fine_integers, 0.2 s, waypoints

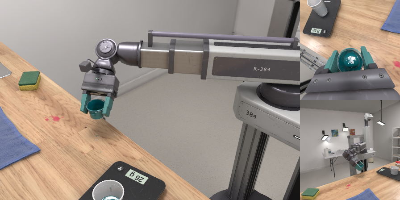R 509 -344 90, 64 43 -63, 56 -83 0, 56. Camera 888 279 621, -57 -59 -57, -72 69 0
50901,-34421,9001,-25178,-7725,-11943,5551

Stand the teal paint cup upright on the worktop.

50889,-34429,6384,-25034,-7681,-12155,5404
